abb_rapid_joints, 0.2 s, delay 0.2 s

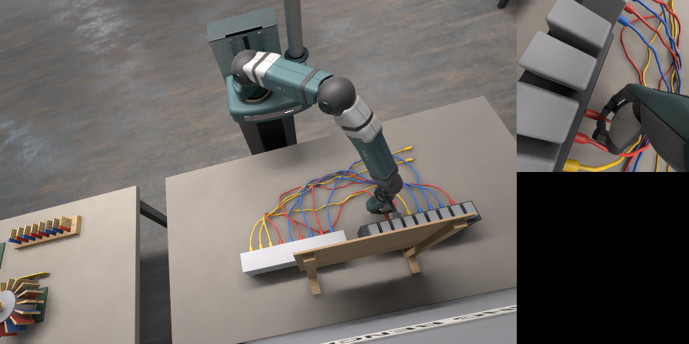R joints -42 71 78 31 149, 494 398 859, 19 58 -79, -23 -76 -61, 0, tips 18 37 106, 19 53 108, 6 45 62. Torso joints 817. Base. Camera 799 75 2004, -45 -11 -89, 12 98 -18
MoveAbsJ [-42.1,70.9,77.7,30.8,149.3], vmax, fine, tool0;
g_MoveTo 0.0;
Set_thumb [17.7,36.8,106.1];
Set_index [19.3,53.4,108.1];
Set_middle [6.4,45.0,62.1];
Set_torso [817.2];
Set_base [0.0,0.0,0.0];

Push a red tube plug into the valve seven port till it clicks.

MoveAbsJ [-41.9,71.1,77.2,31.0,149.2], vmax, fine, tool0;
g_MoveTo 0.1;
Set_thumb [18.9,51.0,98.0];
Set_index [21.7,39.4,99.1];
Set_middle [6.3,45.1,62.1];
